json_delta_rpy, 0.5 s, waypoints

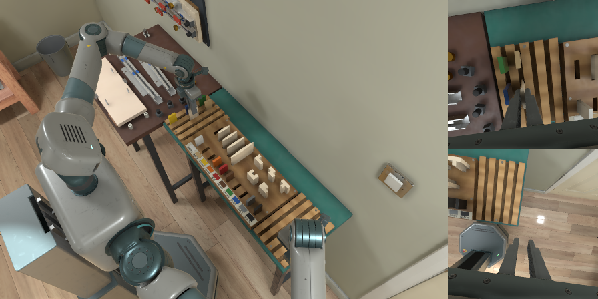R 407 -432 168, 0 0 -100, -1 -100 0, 21. L 542 336 36, 0 0 -100, 0 -100 0, 10. Base. Camera 144 -550 1200, 28 46 -84, 80 -60 -6

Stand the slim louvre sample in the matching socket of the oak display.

{"right": {"position": {"x": -0.1, "y": 0.3, "z": 0.1}, "rotation": {"roll": 0.0, "pitch": 0.2, "yaw": -0.3}}, "left": {"position": {"x": 3.7, "y": -18.3, "z": 40.6}, "rotation": {"roll": 0.1, "pitch": 0.0, "yaw": -0.4}, "grip": 0.00}, "base": {"forward": 0.7, "left": 0.1, "turn_left": 0.0}}
